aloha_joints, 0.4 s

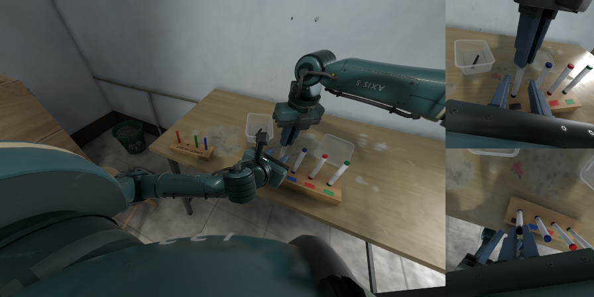R joints 100 4 -101 68 -77 84 -151, 511 26 158, 0 0 -100, 56 -83 0, 12. L joints 31 28 -62 127 -16 -73 59, 472 37 128, 91 -24 -34, -26 -97 -1, 32. Torso joints 287. Base. Camera 101 36 496, 62 31 -72, 45 -89 0
[0.539, 0.495, -1.086, 2.217, -0.286, -1.269, 1.028, 0.29, 1.740, 0.070, -1.757, 1.192, -1.348, 1.473, -2.640, 0.11, 0.287, 0.000, 0.000, 0.000]

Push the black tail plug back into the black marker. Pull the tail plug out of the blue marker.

[0.539, 0.495, -1.085, 2.214, -0.285, -1.267, 1.028, 0.29, 1.721, 0.067, -1.767, 1.189, -1.360, 1.457, -2.641, 0.00, 0.287, 0.000, 0.000, 0.000]
